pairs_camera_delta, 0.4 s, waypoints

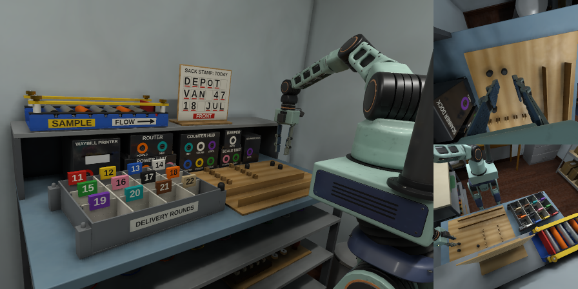R 304 20 1280, -9 97 21, 66 22 -72, 37. Base. Camera 1171, 9 -97 -23

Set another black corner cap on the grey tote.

position x=-3 y=+70 z=+22 rotation rx=+0.7 ry=+0.1 rz=-0.2 | base forward=+0 left=+0 turn_left=+0.0
